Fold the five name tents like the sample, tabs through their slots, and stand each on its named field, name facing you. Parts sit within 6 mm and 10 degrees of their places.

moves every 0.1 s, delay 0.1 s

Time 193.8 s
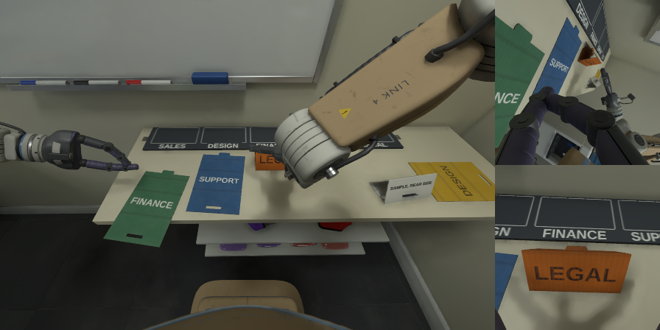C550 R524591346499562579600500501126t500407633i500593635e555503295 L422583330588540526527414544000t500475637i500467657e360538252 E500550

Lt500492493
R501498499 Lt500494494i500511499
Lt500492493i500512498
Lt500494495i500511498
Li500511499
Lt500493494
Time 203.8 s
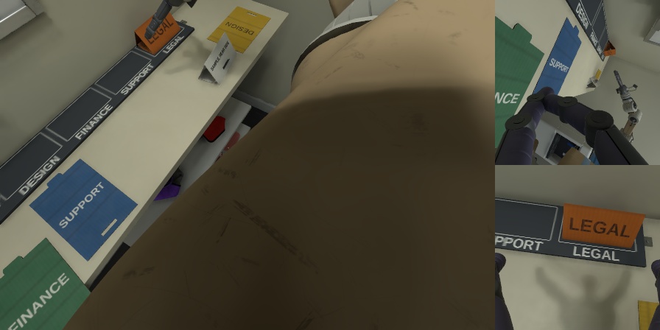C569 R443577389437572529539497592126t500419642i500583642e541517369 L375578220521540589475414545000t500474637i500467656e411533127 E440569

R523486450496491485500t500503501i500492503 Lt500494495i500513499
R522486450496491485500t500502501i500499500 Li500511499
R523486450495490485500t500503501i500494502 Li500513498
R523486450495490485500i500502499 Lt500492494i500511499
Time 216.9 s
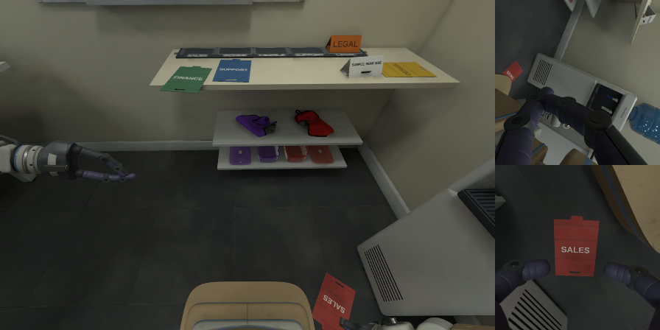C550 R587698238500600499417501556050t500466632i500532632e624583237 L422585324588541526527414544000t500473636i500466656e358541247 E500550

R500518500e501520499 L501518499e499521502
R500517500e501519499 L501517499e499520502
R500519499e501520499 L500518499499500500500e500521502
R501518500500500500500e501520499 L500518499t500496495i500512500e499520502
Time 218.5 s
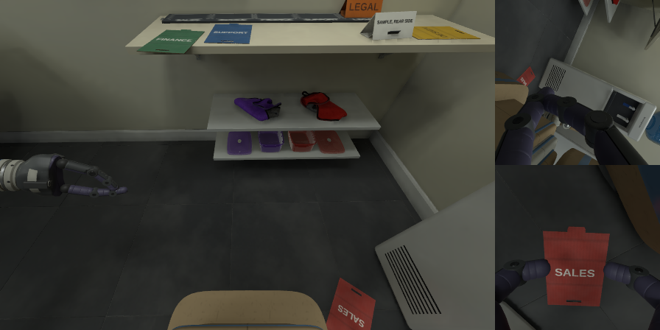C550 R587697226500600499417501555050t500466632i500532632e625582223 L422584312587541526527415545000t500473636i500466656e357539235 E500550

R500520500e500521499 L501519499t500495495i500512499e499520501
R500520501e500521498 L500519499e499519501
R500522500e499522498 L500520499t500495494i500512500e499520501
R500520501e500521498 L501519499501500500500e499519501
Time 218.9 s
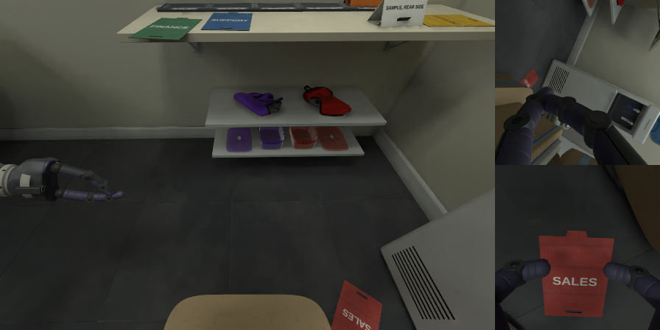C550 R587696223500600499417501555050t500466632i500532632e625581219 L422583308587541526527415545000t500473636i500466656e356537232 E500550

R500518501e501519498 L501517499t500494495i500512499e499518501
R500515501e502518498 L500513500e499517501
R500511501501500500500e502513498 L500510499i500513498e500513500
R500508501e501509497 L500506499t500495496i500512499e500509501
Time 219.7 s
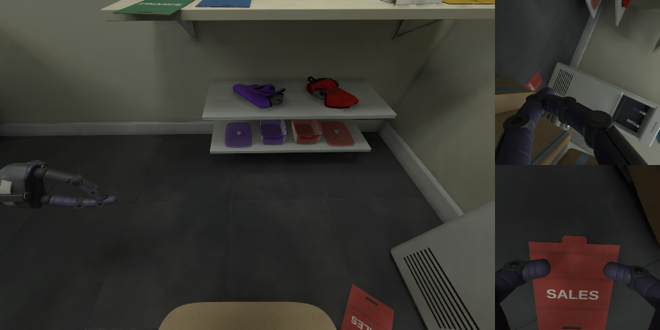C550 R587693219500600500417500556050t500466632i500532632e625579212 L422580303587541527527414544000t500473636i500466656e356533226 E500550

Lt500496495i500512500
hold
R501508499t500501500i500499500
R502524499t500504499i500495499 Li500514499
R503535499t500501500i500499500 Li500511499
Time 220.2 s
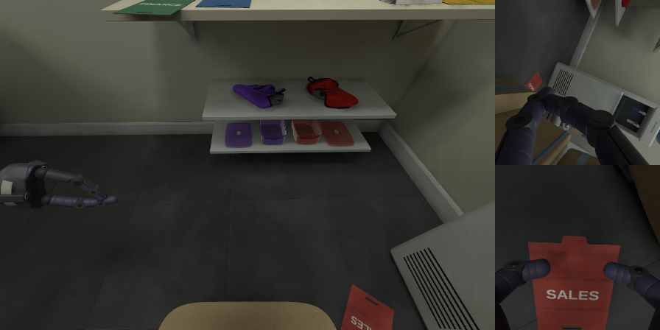C550 R587695219500600500417500556049t500466632i500532632e625580212 L422580303587541527527414544000t500474636i500467656e356533226 E500550

R502534500t500502499i500497499 Lt500494496
R501528500t500501499i500500499 Lt500493495
R501521499t500499500i500496498
R501512500t500502500i500494497 Li500511499
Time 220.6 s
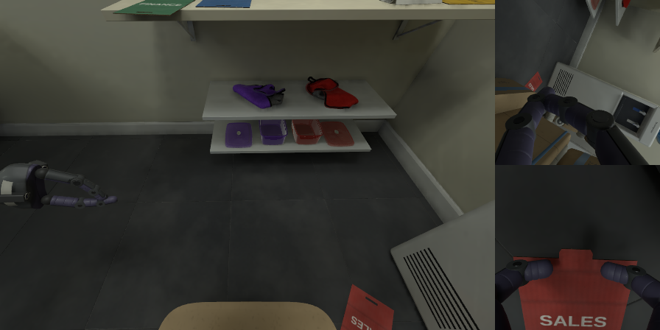C550 R588709219500600500417500556044t500469631i500529631e616589212 L422580303587541526527414544000t500474636i500467656e356533226 E500550

R500505500t500501500i500501500 Lt500493495
Rt500501499 Lt500495496
hold
hold
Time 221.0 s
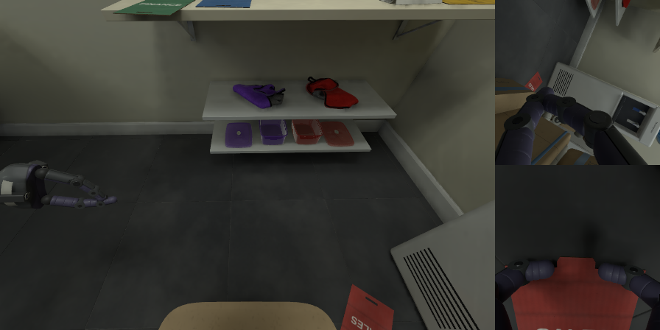C550 R588713219500600500417500556041t500470630i500528630e613591212 L422580303587541527527414544000t500473636i500466656e356533226 E500550

R501500500 Li500512498
R501502499 Lt500495497
R501503499 Lt500495496i500512499
R501502500 Lt500496496
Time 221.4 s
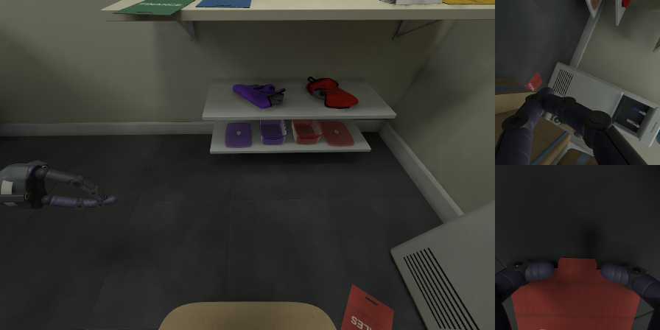C550 R588713218500600500417500556043t500470630i500530631e613591212 L422580303587541527527414544000t500473636i500466655e356533226 E500550

R500501500
hold
Lt500496496i500512500
R500500500
R500501500 Lt500495495
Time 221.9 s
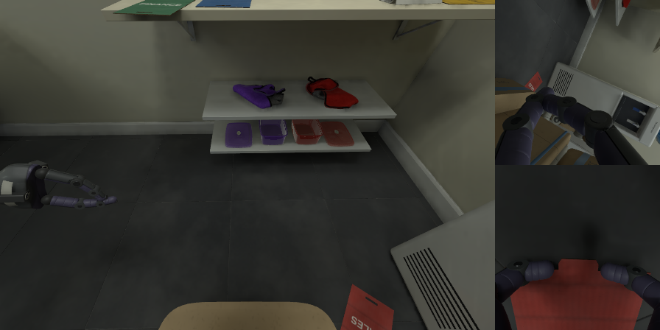C550 R589714218500600500417500556043t500470630i500530631e612592212 L422580303587541526527414544000t500473636i500466656e356534226 E500550

Lt500495495
hold
Lt500495496i500511499
hold
Li500511499
R500500500 Lt500493494
R500501500 Lt500491492
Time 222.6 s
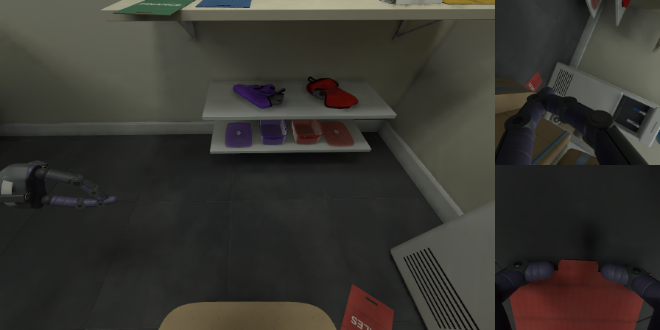C550 R589714218500600500417500556043t500470630i500530631e612592212 L422580303587541526527414544000t500474636i500467656e356534226 E500550

Lt500494495
R500501500
hold
Li500512499
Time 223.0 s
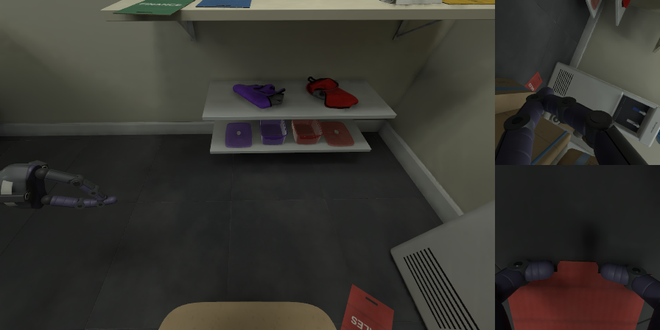C550 R588715218500600500417500556043t500470630i500529630e611593212 L422580303587541526527414544000t500473636i500466656e356534226 E500550

hold
hold
Lt500494496
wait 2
Rt500506500i500496501 Lt500495495
hold
R500501499i500495500
R501501499t500503500i500495500 Lt500495495i500512500
R501500499
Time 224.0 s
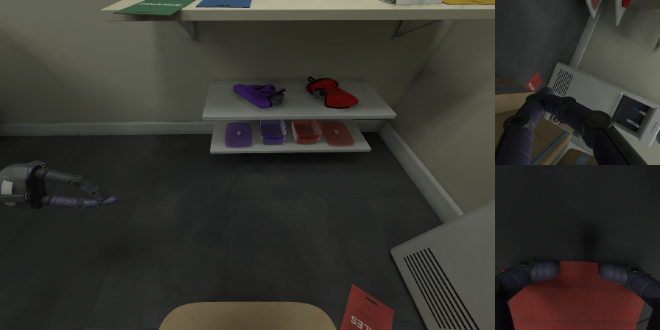C550 R588715219500600500417500556036t500475630i500528630e611593212 L422580303587541526527414544000t500473636i500466656e356534226 E500550

Rt500497500i500495500
Rt500498499i500498499 Li500513499
Rt500501498i500496498 Li500512499
Rt500502499i500497499
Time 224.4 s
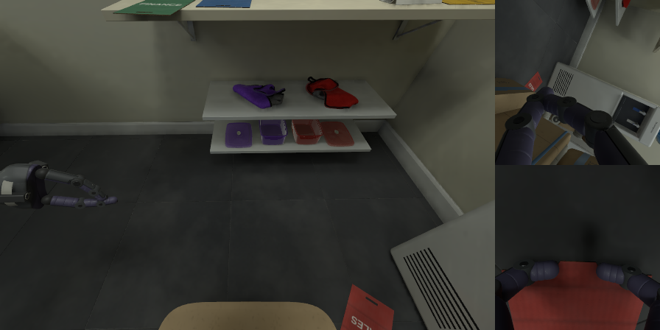C550 R588715218500600500417500556034t500474630i500525630e611593212 L422580303587541526527414544000t500473636i500466656e356534226 E500550

Rt500504499i500496499
R500500500 Li500512499
Ri500495499
Lt500494496
R500501500 Li500512498
hold
Li500512499
Lt500495495
R500499500
R500497500 Li500513500
R500496500
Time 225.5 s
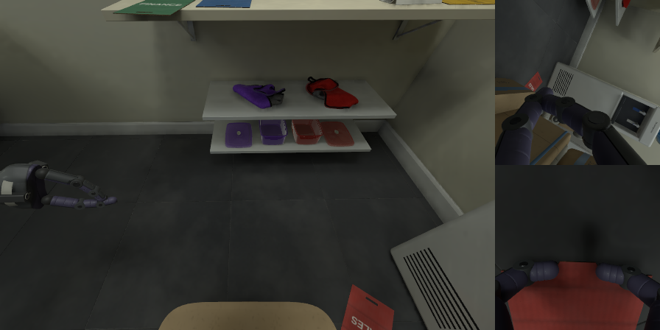C550 R589715218500600500417500556033t500475630i500525630e611593212 L422580303587541526527414544000t500472636i500465656e356534226 E500550

R500494500 Lt500495495
R500492500
R500491500 Li500513499
R500491500 Li500512499
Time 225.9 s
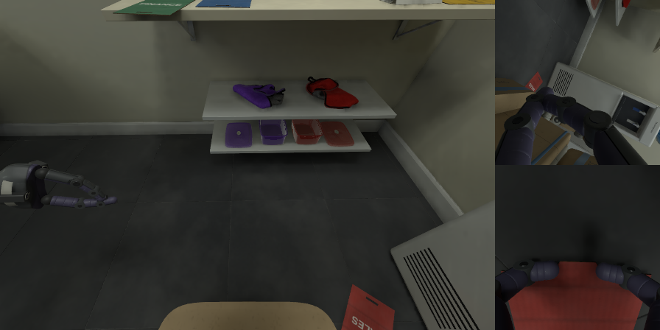C550 R589713218500600499417500556033t500475630i500525630e613591212 L422580303587541526527414544000t500473636i500466656e356533226 E500550

R499491500
R499490500 Lt500494495
R501490499 Li500512499
R500490499 Lt500494496
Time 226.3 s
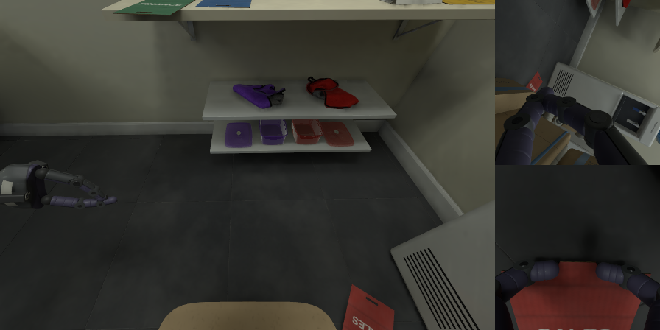C550 R588709218500600500417501556033t500475630i500525630e616589212 L422580303587541527527414544000t500473636i500466656e356533226 E500550

R500490500
R500491500
R500491500 Lt500495495
R500492500
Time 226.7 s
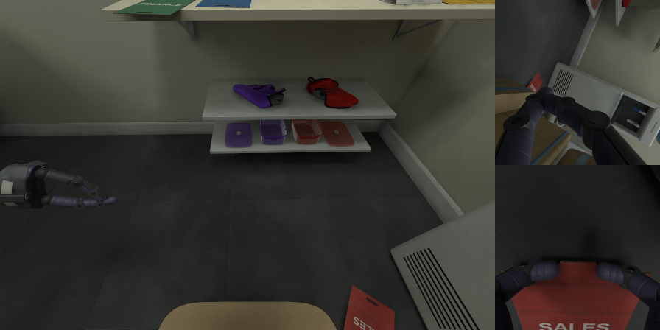C550 R588705218500600499417500556033t500475630i500525630e619586211 L422580303587541527527414544000t500472637i500465656e356534226 E500550

hold
R500498500 Lt500495494i500512500
Lt500495495
hold
R500495501498500502500 Li500514498
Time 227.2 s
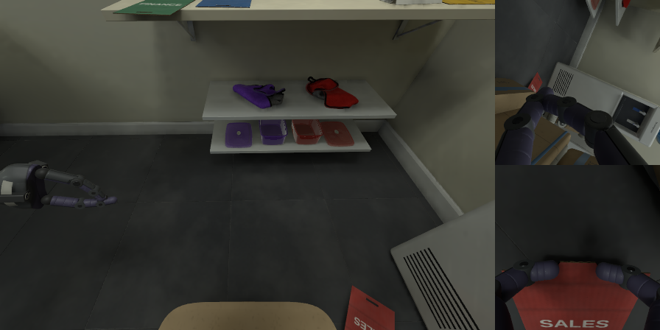C550 R588703218500600500417500556033t500475630i500525630e620585211 L422580303587541526527414544000t500473636i500466656e356534226 E500550

R500486505493500505500 Li500512499
R500478509489501508500
R501476509488501509500
R501475509487501509500
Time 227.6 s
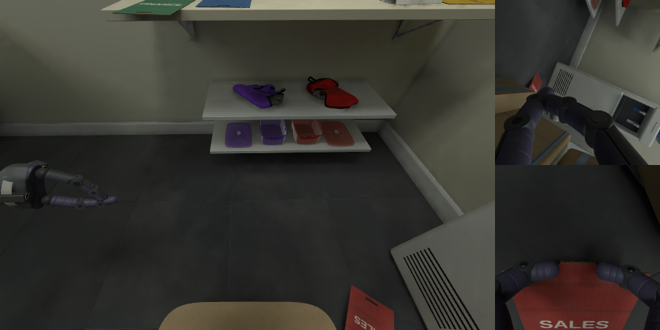C550 R588698220494599491417500556033t500475630i500525630e624581215 L422580303587541527527414544000t500473636i500466656e356533226 E500550

R500476508486501509500
R501476508486501509500
R500476508487502509500
R500476509487503509500 Li500512499
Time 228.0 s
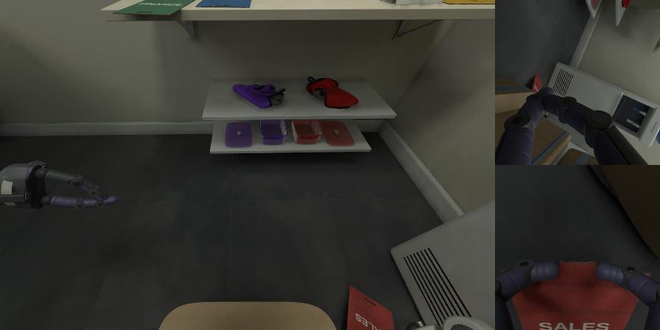C550 R588687223481594473418500557033t500475630i500524630e628577222 L422580303587541527527414544000t500473636i500466656e356533226 E500550

R500476508487503510500
R499476508487503510500 Lt500494496
R499477508487503510500
R499478507487503510500
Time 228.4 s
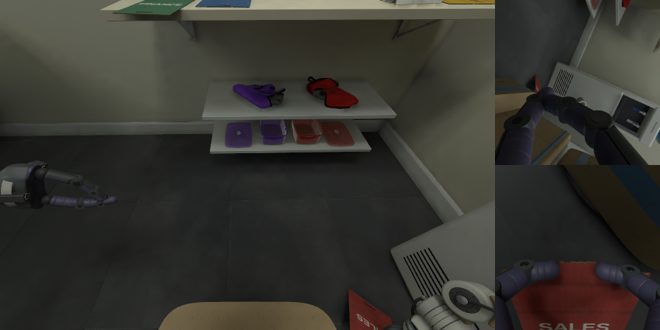C550 R588677226467584458421500561032t500475630i500524630e629575229 L422580303587541527527414544000t500473636i500466656e356533226 E500550

R498478507488504510500e495501524 Lt500495495
R498479507488504510500e494500526
R499479507488504510500e491502526
R498479507489504510500e490503525 Lt500495494i500512500
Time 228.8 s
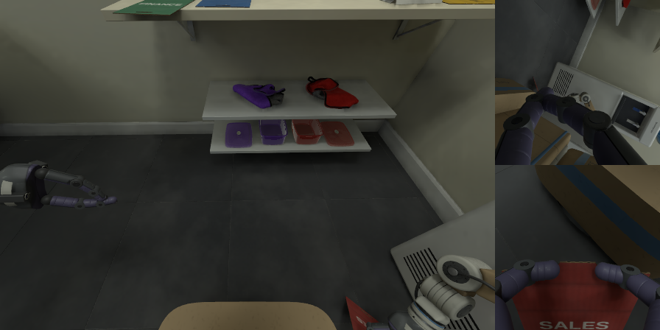C550 R587668229453570446424500565032t500475630i500524630e627575238 L422580303587541527527414544000t500473636i500466656e356533226 E500550

R498478507490505509500t500503500i500494498e490502523 Lt500495495
R497476508491506508500e493499519
R496473508493506507500e500493514 Lt500494495i500514498
R496472507494507506500e505489508 Li500512499
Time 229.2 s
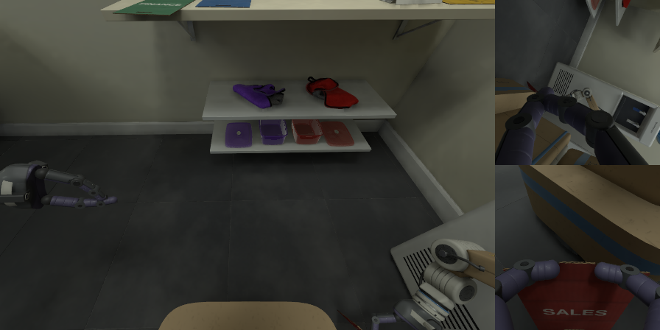C550 R585658232440554441430500571032t500475630i500523630e624575246 L422580303587541527527414544000t500474636i500466656e356533226 E500550

R496472507495508506500e507487505 Li500511499
R497477505496507505500e505490503 Lt500494495i500511499
R498488502e502496503
hold
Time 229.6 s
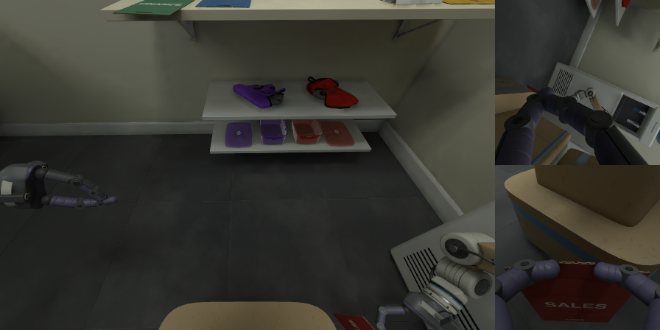C550 R584647236430545444438500578031t500475631i500523630e627569248 L422580303587541527527414544000t500473636i500466656e356533226 E500550

R499499500500500501500 Lt500494496
R500499499
hold
R500498499 L500497499t500495495
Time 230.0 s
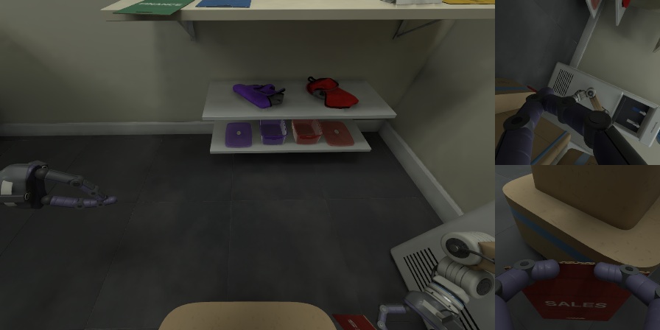C550 R583646236429544444438500579032t500475631i500523630e627569248 L422580303587541526527414544000t500473636i500466656e356533226 E500550

R500496500 L500494499
R500492500e498495501 L500491499i500512500e500496502
R500488500e496490501 L501487500t500495495e500493502
R499485500e495486502 L500485499i500512499e501490502
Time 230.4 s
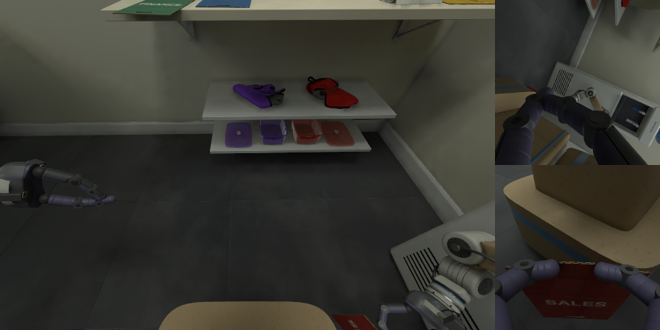C550 R584646236429544444438500578032t500475631i500523630e628568248 L422579303587541526527414544000t500473636i500466656e356533226 E500550

R499482500t500504497i500496498e496484502 L500482499501500500500e501488501
R500479500501500500500e498481500 L500478499i500514498e501487501
R500475499e499478499 L500475499i500512499e501486501
R499473499e498476500 L500474499e501484501
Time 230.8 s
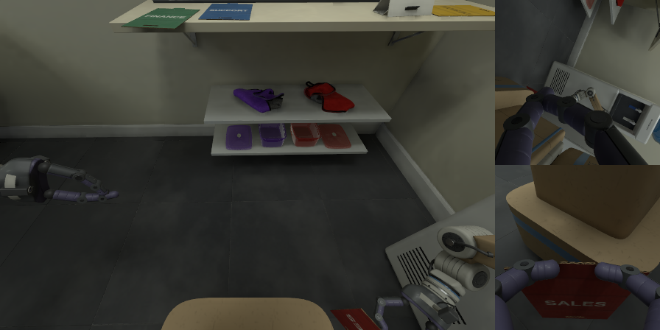C550 R584646240429544445438499579032t500475630i500524630e627569251 L422579306587540527527414543000t500473636i500466656e356535229 E500550

R499475499e497477501 L500475499e501484501
R500478500e496480502 L501476499i500512500e501485502
R500479500e495481502 L501479499e501487502
R499479500e495481502 L500479499e501487502
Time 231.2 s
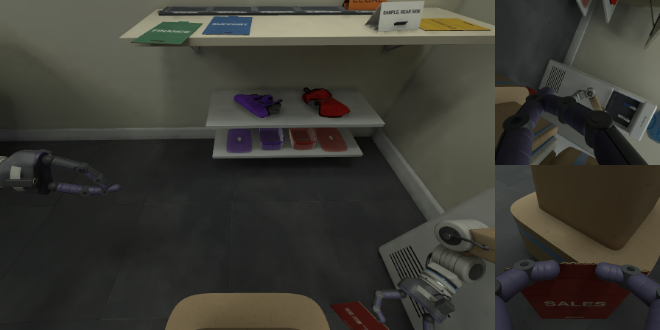C550 R584645244429545445438499579033t500475630i500525631e626568254 L422578310588540527527414543000t500473636i500466656e356537232 E500550

R500478499e496480502 L500478499i500512499e501486502
R500478499e495480502 L500478499e501485502
R500478499e495480502 L500479499e502485502
R499479499e494480503 L500479499e502485502
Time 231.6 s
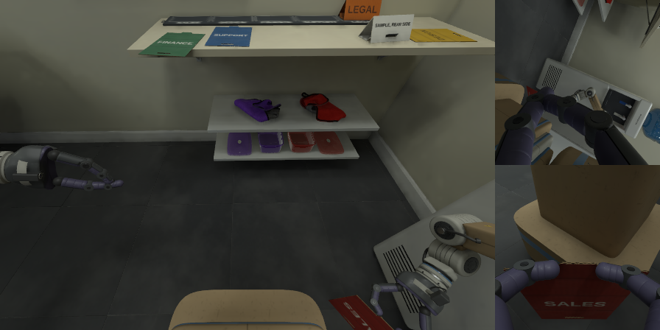C550 R584646247429544445438499579033t500475630i500525631e625568258 L422578313587540527527414543000t500473636i500466656e357539235 E500550

R499478499e495479503 L501478499e502484502
R500478499e495480502 L500478499t500494496i500512499e502484502
R500479499e494481503 L500479499e502484502
R500478499e494480503 L501478499e502484502
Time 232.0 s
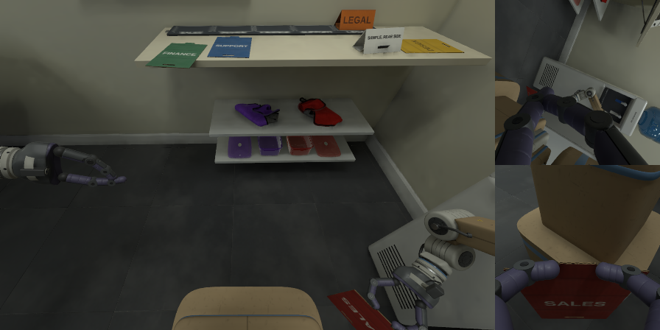C550 R584646250429544445438499579033t500475630i500525631e623569261 L422579317587540527527414543000t500473636i500466656e357541239 E500550

R500478499e494480503 L500477499e502483502
R499477499e495480502 L500477499t500495495i500512499e502483502
R500478499e495480502 L501479499e502483502
R500479499e494481503 L501479499e502483502
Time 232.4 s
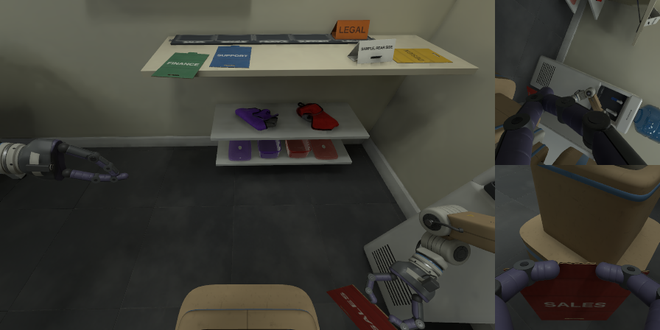C550 R583647253429544445438499579033t500475630i500525631e622569265 L422580320587540527527414543000t500473636i500466656e358543242 E500550

R499478499e495480502 L500477499t500495495i500512500e502483502
R499478499e494480502 L500478498e502483502
R500477499e494480503 L500478498e502482502
R500477499e495480502 L500478499i500514498e502482503
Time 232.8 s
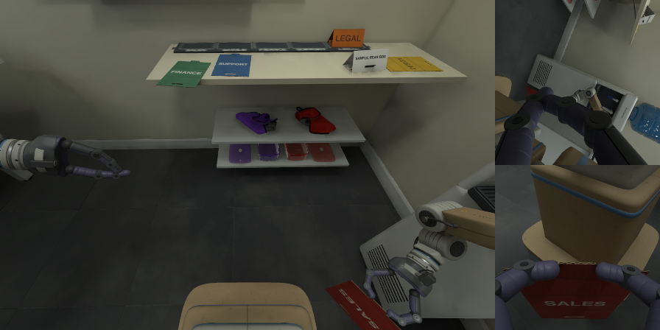C550 R583647256429544445438499579033t500475630i500525631e620570268 L422580322587540527527414543000t500473636i500465656e358544244 E500550

R500479499e494481503 L501479499i500513499e502482503
R500479498e493482503 L501479499i500512499e502482503
R499477499e494479502 L500477499e502481503
R499476499e495478502 L500476499e502480503
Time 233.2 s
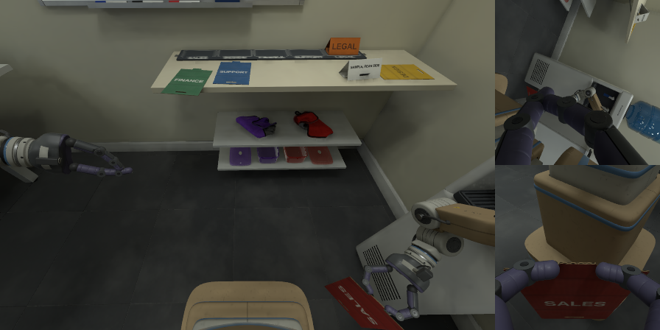C550 R584647258429544445438499579033t500475630i500525631e618570270 L422580325587540527527414543000t500473636i500466656e359545247 E500550

R500478499e493480503 L501478499i500512499e502481503
R500477499e494480503 L501478499t500494496e502481503
R499476498e495478502 L500477499e502480503
R499477498499500500500e495478502 L500477499e502480503
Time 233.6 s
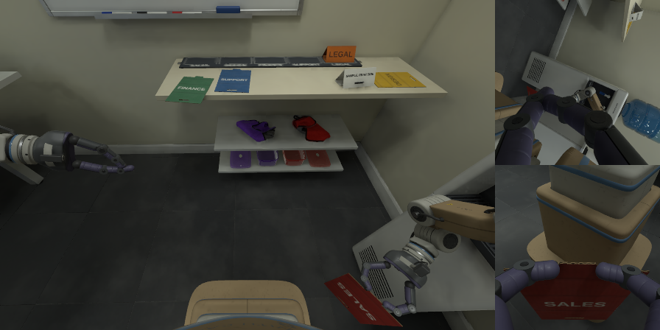C550 R584647260429544445438499579033t500475630i500525631e616571273 L422581327587540527527414543000t500473636i500466656e359546249 E500550

R500478499e495478503 L501478499t500495495e502480503
R500479499e496479502 L501479498499500500500e502481503
R500480499e496481501 L500481498e502482503
R499483498e493483502 L500484499t500495495e502484503
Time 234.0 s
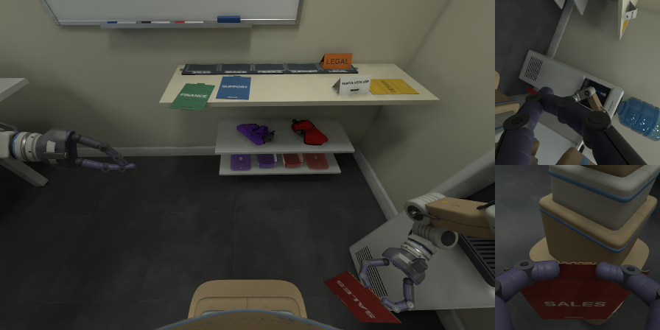C550 R584648262429544444438500579033t500475630i500525631e615570275 L422581328588540526527414544000t500473636i500466656e360546251 E500550

R499487498e491486503 L500487499e502486503
R500491498e494490502 L501491499e502491502
R500494499 L501495499
hold
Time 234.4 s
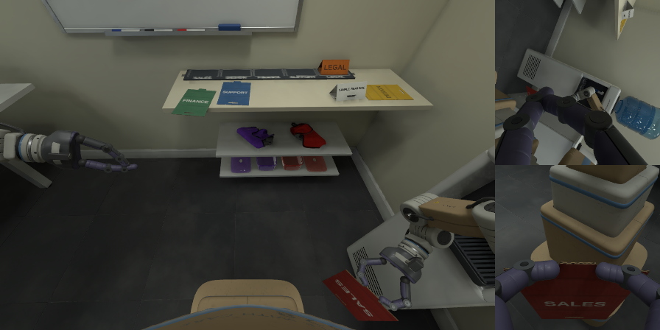C550 R584650263429544444438500578033t500475630i500525631e612572277 L422583330588540526527414544000t500473636i500466656e361548253 E500550

hold
Rt500503499i500493497
hold
Lt500494496
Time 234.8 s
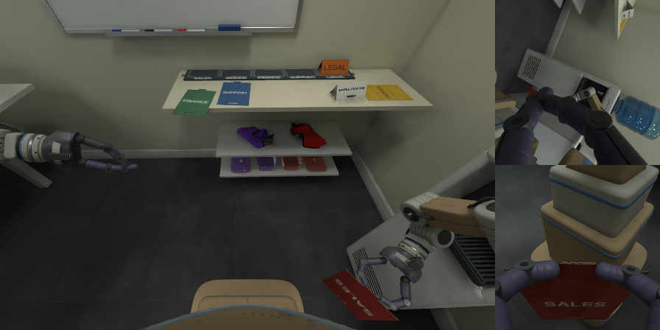C550 R583649263429544444438500579033t500475630i500525630e613571277 L422583330588541526527414544000t500473636i500466656e360548253 E500550

R500496502500501500500
R499491509500502500500e503491504 Li500512498
R498485514500503500500e506485505 Lt500495495i500512499
R497481518500504500500e507482505
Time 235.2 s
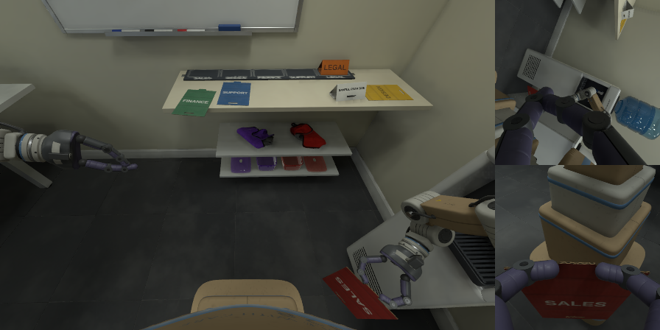C550 R583648265429544445439500579033t500475630i500524630e613570277 L422583330588541526527414544000t500472636i500466656e360548253 E500550

R497479521500504500500e507481506
R497477523500505500500e508479506
R496474526500505501500e505478506 Lt500495495
R496470528500506501500e504478506 Li500512500
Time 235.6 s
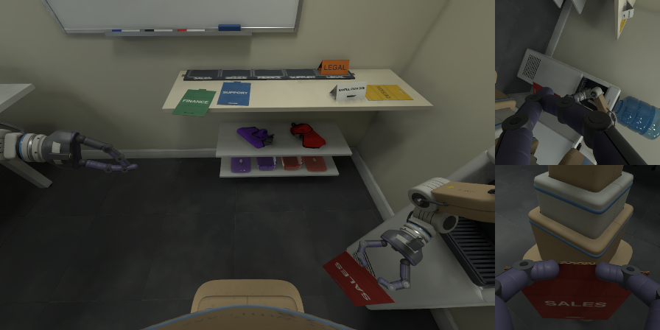C550 R582640274426544450444501583033t500475630i500524630e617561279 L422583330588541526527414544000t500472636i500466655e360548253 E500550

R495468529500506500500e503479506
R495465530500506500500e501479506
R494463530500506501500e501477506
R493462531500507501500e501477505
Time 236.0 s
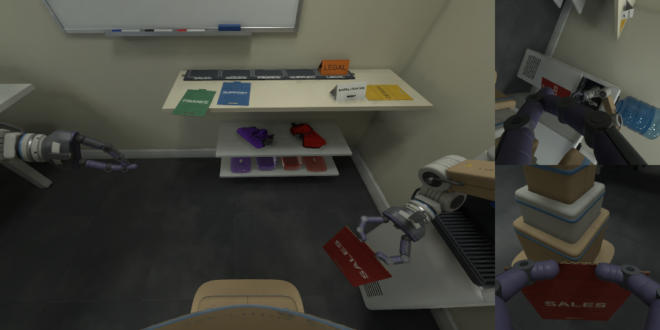C550 R580626288422544456452500587033t500475630i500524630e619551281 L422583330588541526527414544000t500473636i500466656e360548253 E500550

R493459531500507500500e501476503
R493458530500507500500e501477503
R492457529500507501500e501478501 Li500512499
R491455530500507501500e500478502
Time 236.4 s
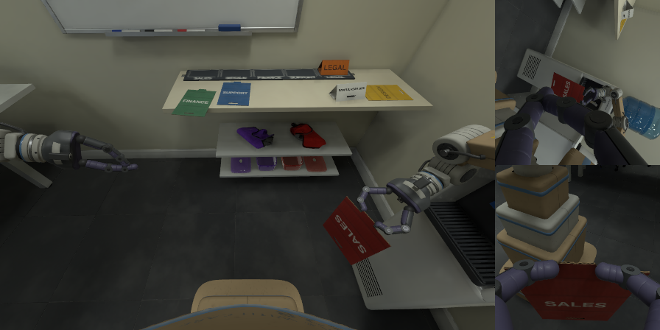C550 R577610302418544464461501592033t500475630i500524630e621541282 L422583330588541526527414544000t500473636i500466656e360548253 E500550

R490455527500506501500e500478501 Lt500495496
R490455526500507500500
R491456523500507500500e500482499 Li500512499
R491458521501506501500e499484499
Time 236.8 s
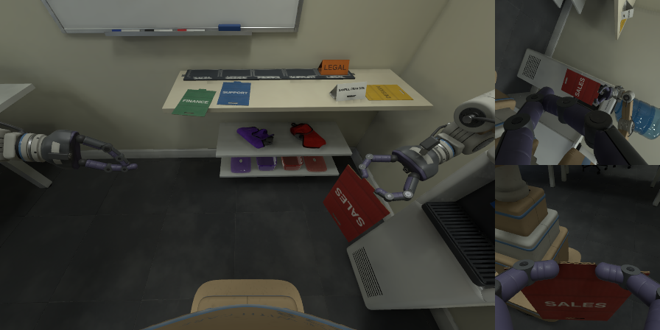C550 R573590315414544473470501595033t500475630i500524630e622531281 L422583330588541526527414544000t500473636i500466656e360547253 E500550

R490459520501506501500e498486500 Lt500494495
R490461518500506501500t500504498i500494498e499487499
R491463516500506501500e498489499 Li500512500
R491466513500506500500e497491500 Lt500495494i500512500
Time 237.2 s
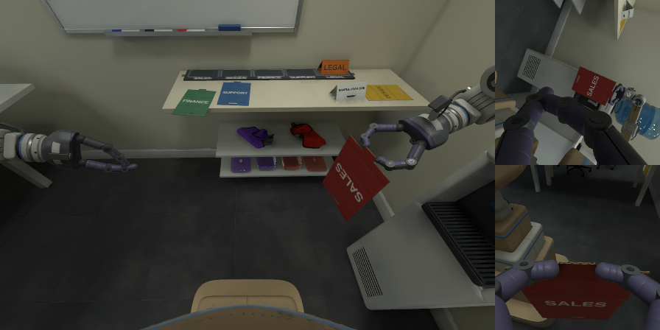C550 R569573324412544481479500598033t500475630i500524630e622524280 L422583330588541526527414544000t500473636i500466656e360548253 E500550

R492470511500505500500e498491500 Lt500495495
R493473509501504501500e497492498 Li500514499
R493475508501504501500 Li500512499
R494479506500504500500
